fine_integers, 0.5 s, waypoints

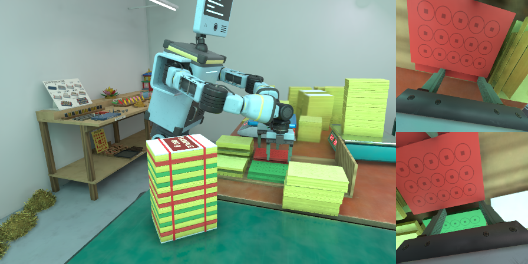R 562 -249 49, 1 -3 -100, 100 8 0, 76. L 496 -115 49, 0 3 -100, -100 -8 0, 75. Base. Camera 668 -1323 464, -40 87 -27, 91 41 -2
56183,-24885,4892,21112,22893,-293,7601,49597,-11544,4854,-22978,21176,338,7496,0,0,0

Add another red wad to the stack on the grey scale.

55850,-23751,6857,21212,22838,-188,7606,49540,-11907,6866,-22883,21441,155,7505,-8,11,1
